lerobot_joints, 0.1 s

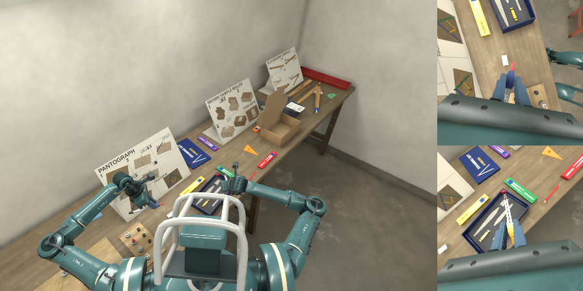R joints 82 44 -76 116 -128 80 62, 534 -139 139, 65 9 -76, 15 -99 1, 14. L joints 87 62 -75 108 -75 81 -29, 449 208 147, 9 -41 -91, -97 -23 1, 18. Torso joints 300. Base. Camera -268 -4 1112, 74 -8 -67, -11 -99 0
{"right_j1.pos": 81.8, "right_j2.pos": 44.2, "right_j3.pos": -76.3, "right_j4.pos": 116.1, "right_j5.pos": -128.2, "right_j6.pos": 80.4, "right_j7.pos": 62.4, "right_grip.pos": 13, "left_j1.pos": 86.8, "left_j2.pos": 61.7, "left_j3.pos": -74.7, "left_j4.pos": 108.1, "left_j5.pos": -74.7, "left_j6.pos": 80.8, "left_j7.pos": -29.5, "left_grip.pos": 16, "t1.pos": 300.0, "forward.pos": 0.0, "left.pos": 0.0, "turn_left.pos": 0.0}

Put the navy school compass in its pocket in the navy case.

{"right_j1.pos": 82.3, "right_j2.pos": 36.7, "right_j3.pos": -77.5, "right_j4.pos": 110.9, "right_j5.pos": -132.3, "right_j6.pos": 87.5, "right_j7.pos": 71.8, "right_grip.pos": 8, "left_j1.pos": 87.1, "left_j2.pos": 61.7, "left_j3.pos": -74.4, "left_j4.pos": 107.7, "left_j5.pos": -74.5, "left_j6.pos": 81.4, "left_j7.pos": -29.8, "left_grip.pos": 11, "t1.pos": 300.0, "forward.pos": 0.0, "left.pos": 0.0, "turn_left.pos": 0.0}
